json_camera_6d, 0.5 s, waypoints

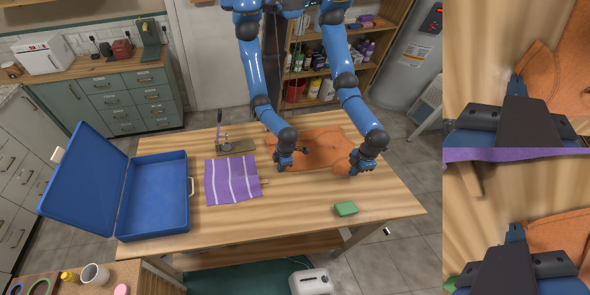R 284 102 970, 9 65 75, -14 -74 66, 2. L 601 114 924, 9 65 75, -13 -74 66, 2. Base. Camera 837, -8 -65 -75
{"right": {"position": [0.284, 0.102, 0.970], "rotation": [-0.987, 0.161, -0.026, -0.138, -0.739, 0.660], "gripper": 0.002}, "left": {"position": [0.601, 0.114, 0.924], "rotation": [-0.987, 0.159, -0.023, -0.134, -0.741, 0.658], "gripper": 0.002}, "base": [0.000, 0.000, 0.000]}

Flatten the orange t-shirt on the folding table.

{"right": {"position": [0.284, 0.093, 0.965], "rotation": [-0.988, 0.154, -0.020, -0.121, -0.679, 0.724], "gripper": 0.000}, "left": {"position": [0.596, 0.083, 0.906], "rotation": [-0.988, 0.155, -0.025, -0.124, -0.675, 0.727], "gripper": 0.000}, "base": [0.000, 0.000, 0.000]}
